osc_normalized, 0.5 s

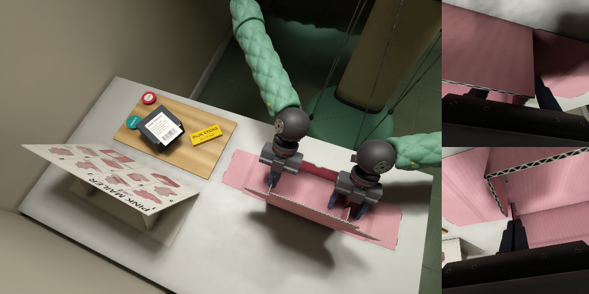R 828 -129 862, 49 6 -87, -14 99 -1, 2. L 780 87 818, 45 7 -89, -15 99 0, 70. Base. Camera 1110 -48 1671, -34 -31 -89, -53 84 -9

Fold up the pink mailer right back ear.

[-0.066, -0.012, -0.071, 0.050, -0.294, 0.004, 1.00, 0.004, -0.013, 0.058, 0.006, 0.002, -0.007, 0.09, 0.000, 0.000, 0.000]
